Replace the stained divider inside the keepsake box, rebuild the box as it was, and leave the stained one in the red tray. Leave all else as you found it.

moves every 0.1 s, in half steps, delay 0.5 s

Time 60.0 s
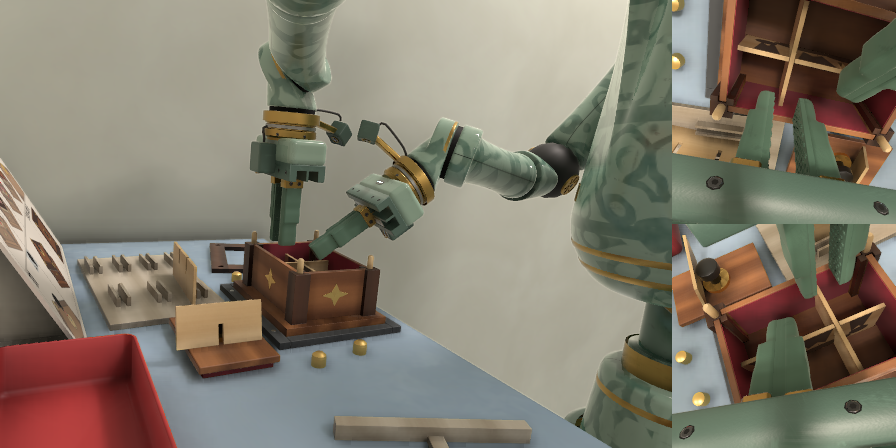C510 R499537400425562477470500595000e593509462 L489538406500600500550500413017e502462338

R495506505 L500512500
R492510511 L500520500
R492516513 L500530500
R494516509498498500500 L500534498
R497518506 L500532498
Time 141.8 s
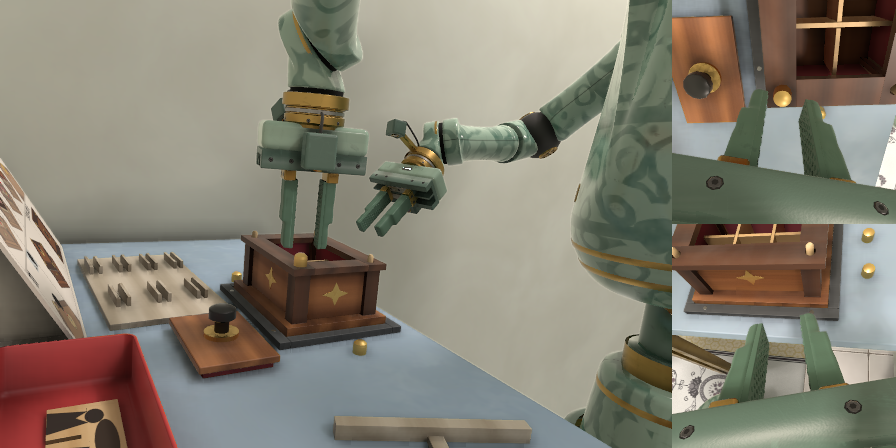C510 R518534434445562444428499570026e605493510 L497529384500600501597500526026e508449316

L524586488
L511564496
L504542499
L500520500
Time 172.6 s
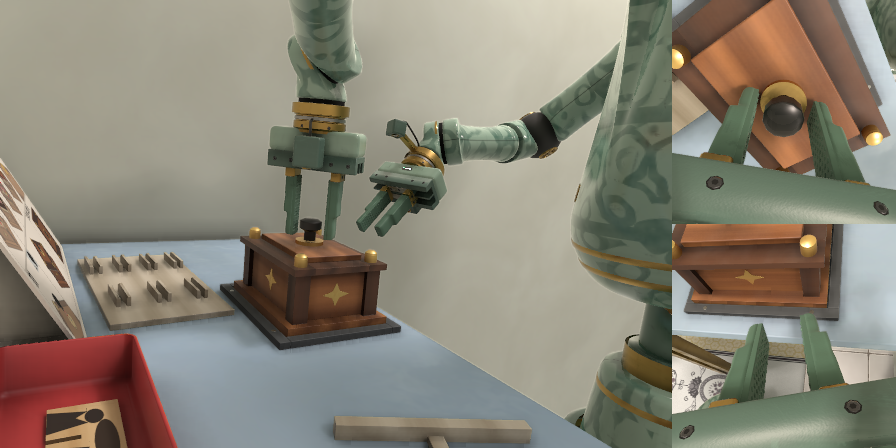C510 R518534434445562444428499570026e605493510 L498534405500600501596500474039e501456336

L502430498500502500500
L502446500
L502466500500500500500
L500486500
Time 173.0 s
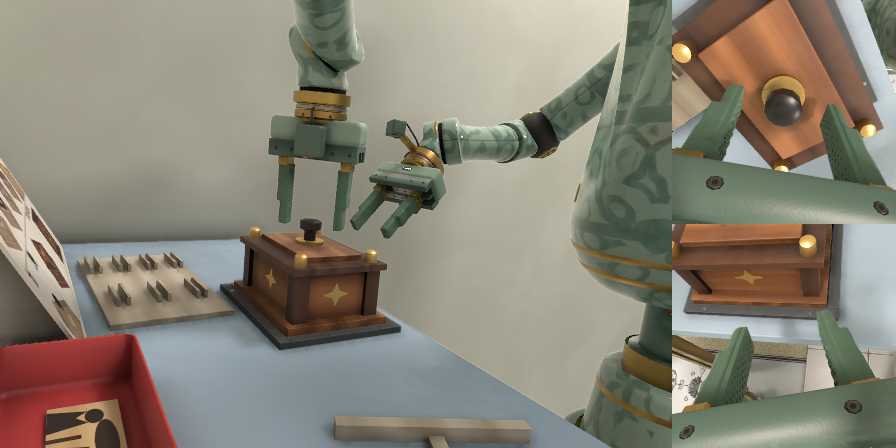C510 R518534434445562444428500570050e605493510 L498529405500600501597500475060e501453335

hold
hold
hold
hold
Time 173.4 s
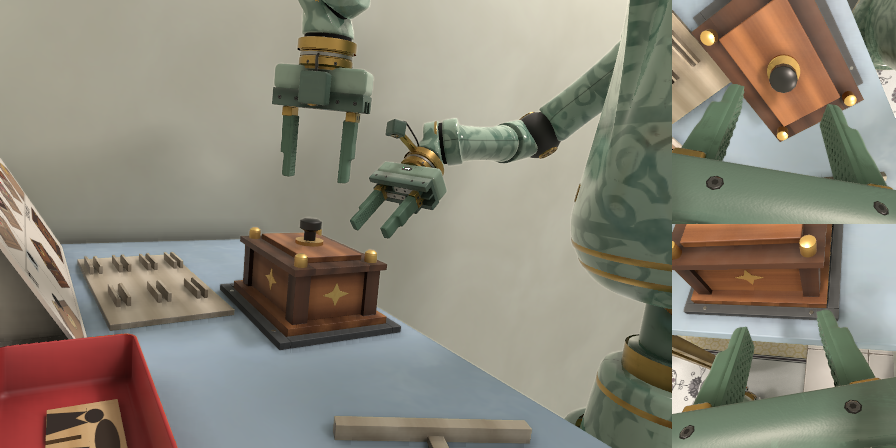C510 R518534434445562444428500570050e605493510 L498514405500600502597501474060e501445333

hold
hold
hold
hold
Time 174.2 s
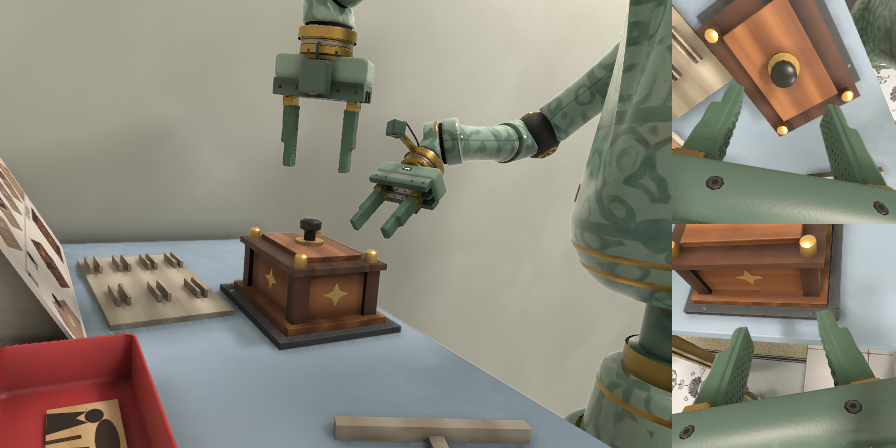C510 R518534434445562444428500570050e605493510 L498513405500600502597500474060e501445333

hold
hold
hold
hold
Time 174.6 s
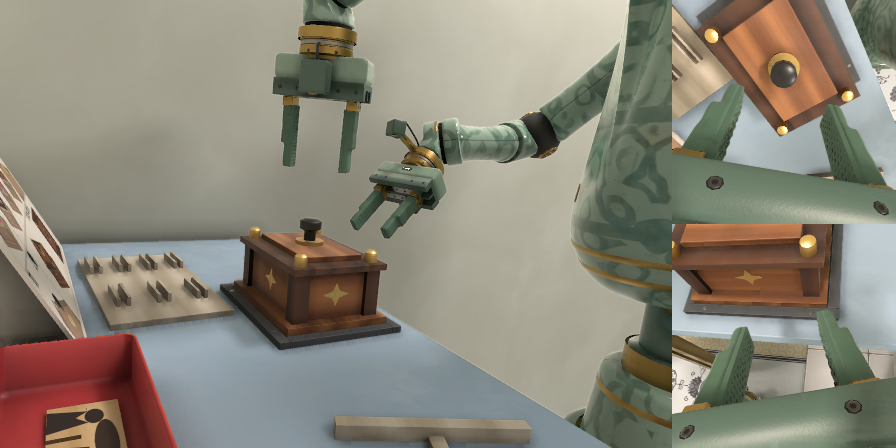C510 R518534434445562444428500570050e605493510 L498513405500600502597500474060e501445333

done
